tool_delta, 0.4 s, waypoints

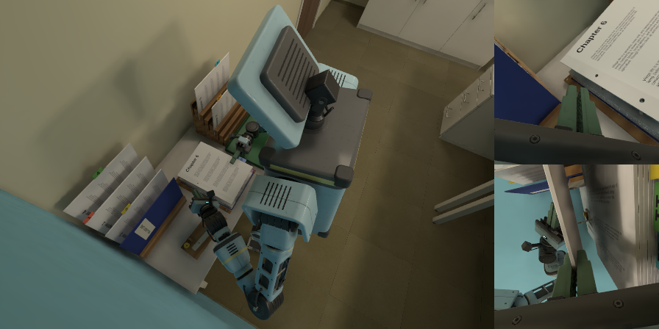R -9 1032 579, -47 10 -88, 5 100 9, 4. L -165 1007 404, -49 44 76, 80 57 18, 4. Base. Camera 1126, 5 87 48, 100 -6 0

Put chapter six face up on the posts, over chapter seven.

R500511501501500500496 L500500500500500500503 B500500500
